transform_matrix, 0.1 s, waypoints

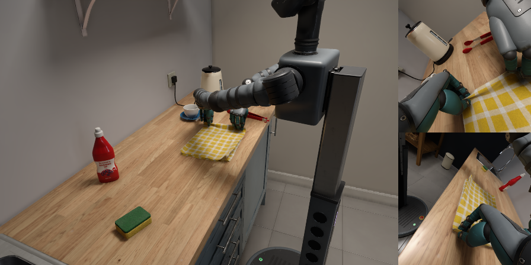R 363 -162 26, 0 3 -100, -6 100 3, 0, tips 16 35 125, 22 49 125, 8 50 127, -13 48 122, -28 49 109. L 530 -127 27, 1 -2 -100, -33 94 -2, 0, tips 14 -35 124, 21 -50 125, 2 -49 126, -13 -47 122, -28 -49 109. Camera -202 962 639, 53 -72 -45, -82 -58 -4
right matrix: -0.998 -0.061 -0.002 0.363 -0.061 0.998 0.026 -0.162 0.001 0.027 -1.000 0.026; gripper: 0.000; thumb: 0.016 0.035 0.125; index: 0.022 0.049 0.125; middle: 0.008 0.050 0.127; ring: -0.013 0.048 0.122; little: -0.028 0.049 0.109
left matrix: -0.943 -0.332 0.011 0.530 -0.332 0.943 -0.022 -0.127 -0.003 -0.024 -1.000 0.027; gripper: 0.000; thumb: 0.014 -0.035 0.124; index: 0.021 -0.050 0.125; middle: 0.002 -0.049 0.126; ring: -0.013 -0.047 0.122; little: -0.028 -0.049 0.109

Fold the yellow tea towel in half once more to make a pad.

right matrix: -0.998 -0.056 -0.001 0.362 -0.056 0.998 0.021 -0.162 -0.001 0.021 -1.000 0.026; gripper: 0.010; thumb: 0.015 0.025 0.125; index: 0.023 0.075 0.128; middle: 0.005 0.072 0.128; ring: -0.014 0.074 0.125; little: -0.032 0.079 0.112
left matrix: -0.945 -0.328 0.006 0.529 -0.328 0.944 -0.022 -0.126 0.001 -0.023 -1.000 0.027; gripper: 0.002; thumb: 0.015 -0.030 0.124; index: 0.021 -0.069 0.129; middle: 0.003 -0.067 0.127; ring: -0.014 -0.071 0.124; little: -0.031 -0.073 0.112
